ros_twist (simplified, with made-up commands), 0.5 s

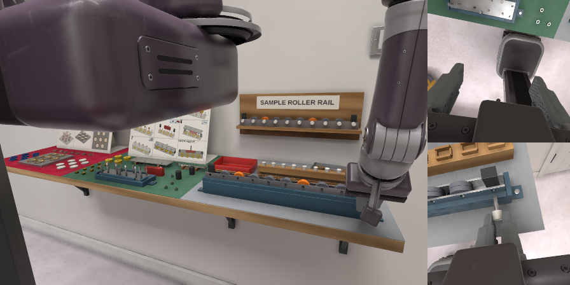R 365 -417 60, 61 -1 -79, -1 -100 0, 12. L 331 252 310, 0 0 -100, 0 -100 0, 94. Base. Camera -197 -317 326, 88 40 -24, 41 -91 -4

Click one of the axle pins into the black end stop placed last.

right_twist: {linear: {x: 0.025, y: -0.001, z: 0.002}, angular: {x: 0.00, y: 0.00, z: 0.01}}
right_gripper: {position: 0.000}
left_twist: {linear: {x: 0.000, y: 0.000, z: 0.000}, angular: {x: 0.00, y: 0.00, z: 0.00}}
left_gripper: {position: 0.094}
cmd_vel: {linear: {x: 0.000, y: 0.000}, angular: {z: 0.000}}
